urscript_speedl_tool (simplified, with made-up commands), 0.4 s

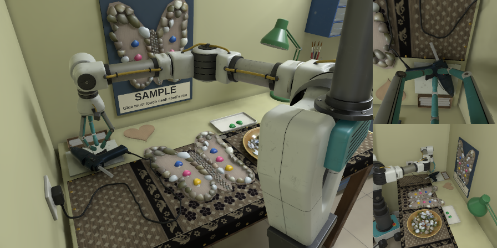R -315 543 743, -5 100 4, -100 -5 -2, 16, tips 0 -14 199, 12 8 199, -13 7 200. Base. Camera 645, 0 52 85, 100 0 0

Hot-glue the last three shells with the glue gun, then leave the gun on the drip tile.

speedl(in_tool([0.000, -0.009, 0.020, -0.05, 0.00, -0.03]), a=5)
rq_move(156)
set_thumb([0.000, -0.056, 0.000])
set_index([0.049, 0.026, 0.000])
set_middle([-0.049, 0.030, 0.001])
set_base([0.000, 0.000, 0.000])
